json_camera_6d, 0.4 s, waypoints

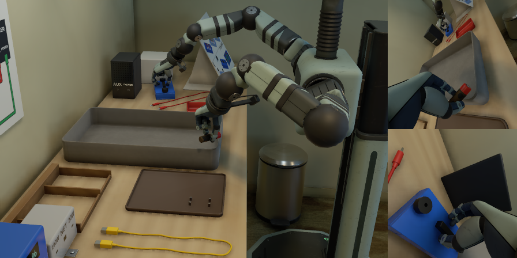R -130 -190 1885, 2 75 66, -100 -3 6, 30, tips 12 19 104, 19 66 104, 5 58 106, -8 34 55. L 43 21 1240, -1 92 40, 54 34 -77, 5, tips 13 -27 104, 13 -52 105, 5 -38 53, -8 -37 47. Base. Camera 630, 1 -92 -40
{"right": {"position": [-0.130, -0.190, 1.885], "rotation": [-0.067, 0.661, -0.747, -0.998, -0.030, 0.063], "gripper": 0.030, "thumb": [0.012, 0.019, 0.104], "index": [0.019, 0.066, 0.104], "middle": [0.005, 0.058, 0.106], "ring": [-0.008, 0.034, 0.055]}, "left": {"position": [0.043, 0.021, 1.240], "rotation": [0.843, -0.211, 0.495, 0.538, 0.344, -0.770], "gripper": 0.005, "thumb": [0.013, -0.027, 0.104], "index": [0.013, -0.052, 0.105], "middle": [0.005, -0.038, 0.053], "ring": [-0.008, -0.037, 0.047]}, "base": [0.000, 0.000, 0.000]}

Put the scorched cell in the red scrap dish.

{"right": {"position": [-0.130, -0.220, 1.872], "rotation": [-0.067, 0.661, -0.747, -0.998, -0.030, 0.063], "gripper": 0.025, "thumb": [0.012, 0.021, 0.104], "index": [0.020, 0.058, 0.106], "middle": [0.005, 0.058, 0.106], "ring": [-0.009, 0.033, 0.055]}, "left": {"position": [0.043, 0.021, 1.240], "rotation": [0.843, -0.212, 0.495, 0.538, 0.344, -0.769], "gripper": 0.000, "thumb": [0.015, -0.042, 0.099], "index": [0.016, -0.037, 0.099], "middle": [0.005, -0.038, 0.053], "ring": [-0.008, -0.037, 0.047]}, "base": [0.000, 0.000, 0.000]}
